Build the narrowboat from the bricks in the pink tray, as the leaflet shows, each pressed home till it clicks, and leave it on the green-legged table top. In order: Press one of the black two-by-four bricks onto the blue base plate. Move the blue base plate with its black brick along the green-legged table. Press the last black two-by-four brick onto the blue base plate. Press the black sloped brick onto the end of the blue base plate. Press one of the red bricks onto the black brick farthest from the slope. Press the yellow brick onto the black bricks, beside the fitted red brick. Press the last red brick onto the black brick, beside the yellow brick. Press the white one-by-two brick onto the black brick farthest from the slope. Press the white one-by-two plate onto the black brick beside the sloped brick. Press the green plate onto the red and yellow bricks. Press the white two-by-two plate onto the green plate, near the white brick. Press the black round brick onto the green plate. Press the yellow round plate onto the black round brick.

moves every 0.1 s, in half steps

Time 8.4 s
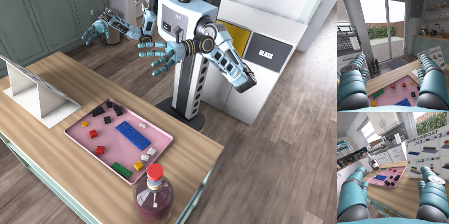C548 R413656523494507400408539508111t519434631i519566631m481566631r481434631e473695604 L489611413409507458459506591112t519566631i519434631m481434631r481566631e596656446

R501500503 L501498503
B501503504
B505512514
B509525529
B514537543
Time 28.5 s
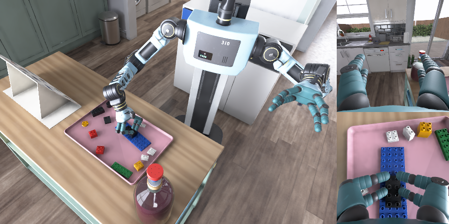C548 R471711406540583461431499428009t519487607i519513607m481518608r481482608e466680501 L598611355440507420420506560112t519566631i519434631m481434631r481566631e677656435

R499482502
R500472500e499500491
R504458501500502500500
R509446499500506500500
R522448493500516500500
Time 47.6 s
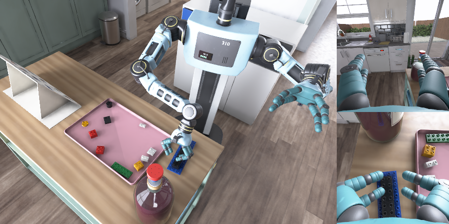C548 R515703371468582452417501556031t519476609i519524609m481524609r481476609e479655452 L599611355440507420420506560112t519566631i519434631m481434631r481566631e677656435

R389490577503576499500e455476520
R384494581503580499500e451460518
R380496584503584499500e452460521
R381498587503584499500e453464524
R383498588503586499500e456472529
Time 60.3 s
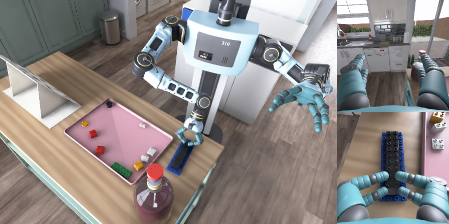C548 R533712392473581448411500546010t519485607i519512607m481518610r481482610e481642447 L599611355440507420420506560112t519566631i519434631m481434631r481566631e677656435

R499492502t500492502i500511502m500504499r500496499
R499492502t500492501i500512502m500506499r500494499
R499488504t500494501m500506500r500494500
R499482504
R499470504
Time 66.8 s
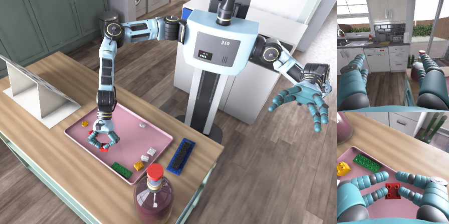C548 R444703378496573432400500506010t519485607i519512607m481518610r481482609e447629484 L598611355440507420420506560112t519566631i519434631m481434631r481566631e677656435

R632472482500520500500
R635480480498522499500
R636486481498522499500
R638492482498522499500
R638494482498522499500e544508420
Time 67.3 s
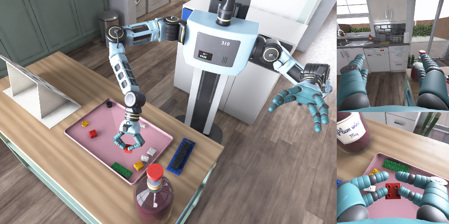C548 R471700374486574434402500521010t519485607i519512607m481518610r481482609e450631476 L598611355440507420420506560112t519566631i519434631m481434631r481566631e677656435

R638496482498520499500e556500410
R638498484498520499500
R638500484500520500500
R638502484500520500500
R635504485500520500500
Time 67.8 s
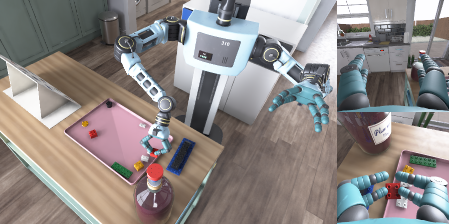C548 R498699370476573436406500535010t519485607i519512607m481518610r481482609e463632458 L598611355440507420420506560112t519566631i519434631m481434631r481566631e677656435

R631508485500520500500
R612514489498516499500
R587518493498512499500
R552514497498508499500
R525508501
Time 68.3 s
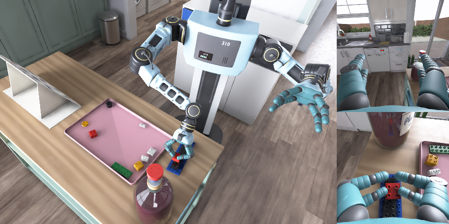C548 R519702367470573439410500544010t519485607i519512607m481518610r481482609e480637446 L599611355440507420420506560112t519566631i519434631m481434631r481566631e677656435

hold
hold
hold
hold
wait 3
R495500502
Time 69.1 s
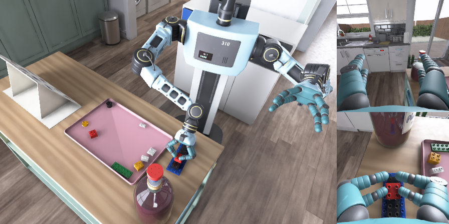C548 R521703367469573439411500546010t519485607i519512607m481518610r481482609e481638446 L598611355440507420420506560112t519566631i519434631m481434631r481566631e677656435

hold
hold
hold
R497498501
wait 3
R498500499504502499500
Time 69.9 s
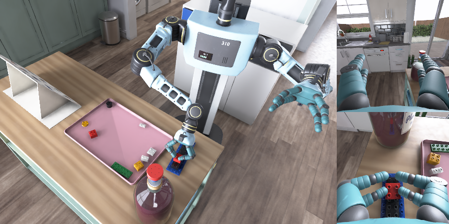C548 R520703367469573439411500546010t519485607i519512607m481518610r481482609e480637446 L598611355440507420420506560112t519566631i519434631m481434631r481566631e677656435

R495504496510504497500
R498508495
R497510497
R499508502
R499506504
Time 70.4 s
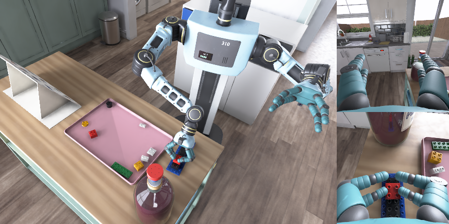C548 R520705366469576443412499547010t519485607i519512607m481518610r481482609e482638445 L598611355440507420420506560112t519566631i519434631m481434631r481566631e677656435

R499506502
R498504499
R500502500
R501500503
R502500505
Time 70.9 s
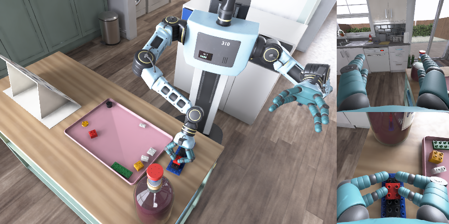C548 R520705366469576443412499547010t519485607i519512607m481518610r481482609e482639445 L598611355440507420420506560112t519566631i519434631m481434631r481566631e677656435

R499500508
R496500505
R492502504
R496506501
R498512499
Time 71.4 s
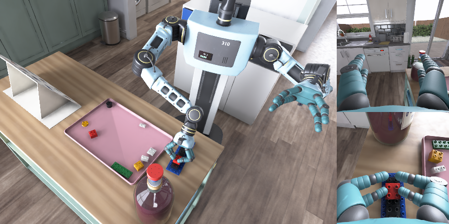C548 R519706366469576443412499547010t519485607i519512607m481518610r481482609e482639445 L599611355440507420420506560112t519566631i519434631m481434631r481566631e677656435

R500516500
R499518502
R499518502
R499512502
R499506502
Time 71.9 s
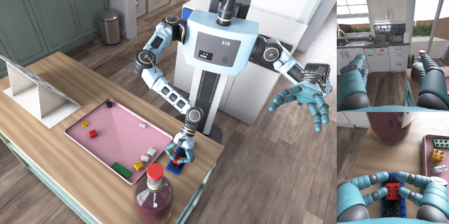C548 R520707366469576443412499547010t519485607i519512607m481518609r481482609e482640445 L599611355440507420420506560112t519566631i519434631m481434631r481566631e677656435

R499498502
R499496502e503490497
Re500492500
hold
hold
hold
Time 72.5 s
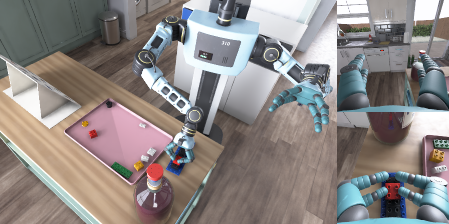C548 R520706366469576443412499547010t519485607i519512607m481518610r481482609e482638445 L598611355440507420420506560112t519566631i519434631m481434631r481566631e677656435

hold
Rt500499500i500501500m500495497r500505497
R499496502t500496501i500506501m500499498r500501498
R499494502t500492502i500510502m500504499r500496499
R499490502t500492502i500511503m500506500r500494500
R499486502m500506500
R497480501i500505501
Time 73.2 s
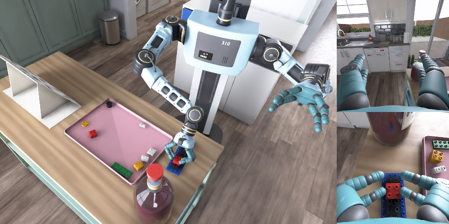C548 R520705366469576443412499547028t519477609i519522609m481522609r481477609e482638445 L598611355440507420420506560112t519566631i519434631m481434631r481566631e677656435

R499470502i500502500
R495462502
R474462501500506500500
R446466497498514499500
R411478493497524501500
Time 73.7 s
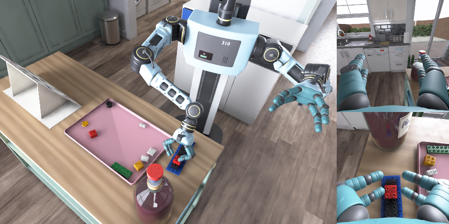C548 R516699366467576443413499549031t519476609i519524609m481524609r481476609e480635446 L599611355440507420420506560112t519566631i519434631m481434631r481566631e677656435

R386486491497530501500
R370494489497534503500
R364500489497534503500
R363510491497534503500
R369520491497534503500
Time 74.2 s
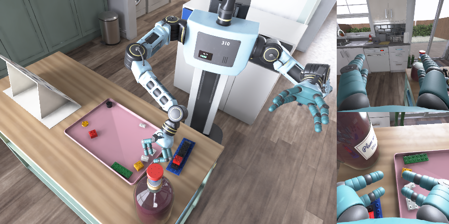C548 R492698364455574451426500567031t519476609i519524609m481524609r481476609e473634450 L598611355440507420420506560112t519566631i519434631m481434631r481566631e677656435

R394534494497528503500
R425542496497520501500
R460534500
R482520502
hold
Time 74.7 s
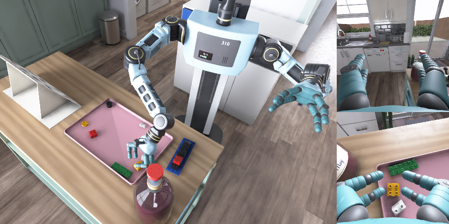C548 R476705363448574456436500577031t519476609i519524609m481524609r481476609e472638451 L598611355440507420420506560112t519566631i519434631m481434631r481566631e677656435

hold
hold
hold
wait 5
R499510502500502500500
R499522502
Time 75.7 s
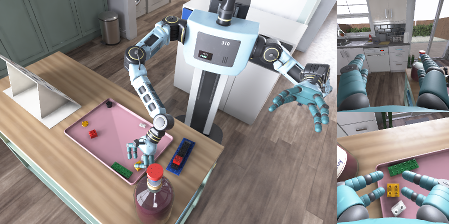C548 R476705362448573457436500577031t519476609i519524609m481524609r481476609e472638451 L598611355440507420420506560112t519566631i519434631m481434631r481566631e677656435

R497534501
R499536502
R499530504
R501520504t500505500i500495500m500494500r500505500
Rm500490500
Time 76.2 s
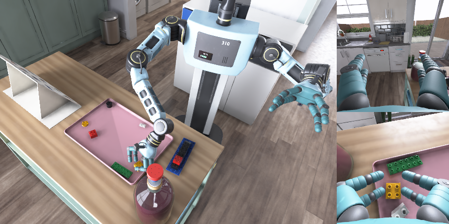C548 R476712362447573457436500577027t519478609i519522609m481522609r481478609e474642450 L598611355440507420420506560112t519566631i519434631m481434631r481566631e677656435

R499506502t500505500i500495500m500495500r500505500
Rt500505500i500495500m500495500r500505500
Rt500505500i500495500m500496500r500501500
Rt500501499i500499499m500498499r500502499
R497500501t500501499i500497498m500496498r500504498
Rt500501498m500495497r500505497
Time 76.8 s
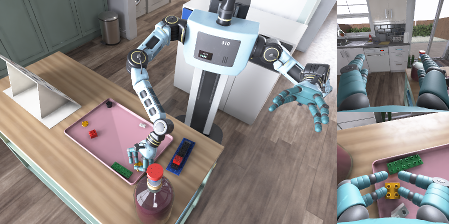C548 R476712362448574457436500577014t519485608i519515608m481517609r481481609e475642450 L598611355440507420420506560112t519566631i519434631m481434631r481566631e677656435

R497496501t500502499i500496498m500494497r500506497
R499492502
R499482502
R505458504
R514434507497496501500
R542418513500490500500
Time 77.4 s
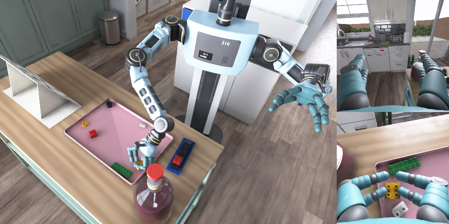C548 R477707362448573456436500577010t519486607i519512607m481517609r481481609e473639451 L598611355440507420420506560112t519566631i519434631m481434631r481566631e677656435

R572416519500482500500
R602430524500476500500e499460496
R621448529500472500500e510470491
R633470533500468500500e521478484
R639486533500468500500
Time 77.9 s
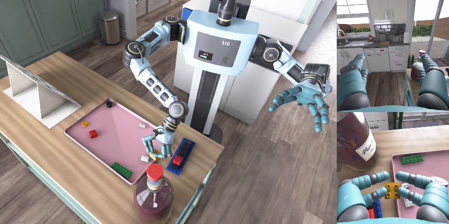C548 R497694367455573448424500566010t519486607i519512607m481517609r481481609e472632450 L598611355440507420420506560112t519566631i519434631m481434631r481566631e677656435

R639500533500466500500
R631512532500468500500
R607526528501474498500
R579536522501480498500
R546530514
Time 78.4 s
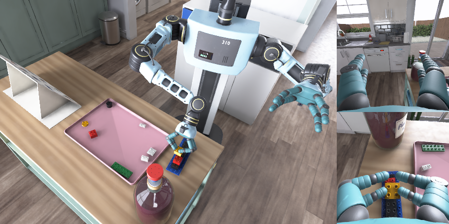C548 R521696372466573440413500549010t519486607i519512607m481517609r481481609e479633446 L599611355440507420420506560112t519566631i519434631m481434631r481566631e677656435

R521518507
hold
hold
R499498502500500500500
R499498502
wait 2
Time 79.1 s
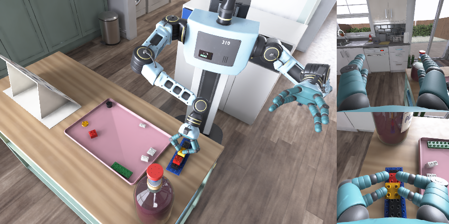C548 R524699373468573440412500547010t519486607i519512607m481517609r481481609e481635445 L599611355440507420420506560112t519566631i519434631m481434631r481566631e677656435

R497500509500498500500
R493502514502498501500
R493506514
R494512511
R498518506500498500500
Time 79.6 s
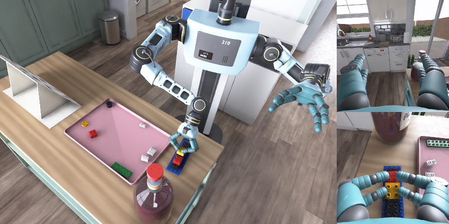C548 R523700374468574440411499546010t519486607i519512607m481517609r481481609e480635446 L598611355440507420420506560112t519566631i519434631m481434631r481566631e677656435

R499524502
R499522502
R497520501
R496514499
R497512497
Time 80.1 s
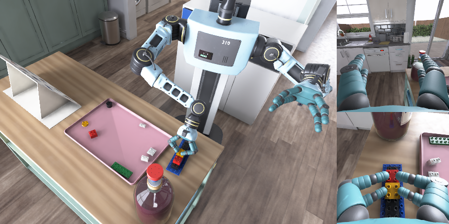C548 R523704374469573440411499546010t519486607i519512607m481517609r481481609e480637446 L598611355440507420420506560112t519566631i519434631m481434631r481566631e677656435

hold
R501504498
hold
R497500501
R494500504
